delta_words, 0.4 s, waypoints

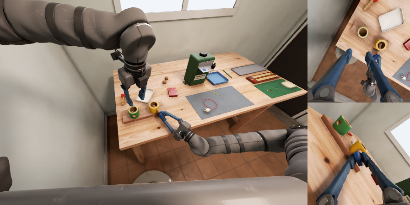R 58 516 344, -67 4 74, 34 -87 35, 16. L -77 326 301, -13 99 11, 76 3 65, 42. Camera 573, 0 76 65, 100 0 0

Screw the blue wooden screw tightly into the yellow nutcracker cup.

R down 1 away 1 tipnear 43 cw 3 tipleft 47 close 8 L right 0 tipaway 0
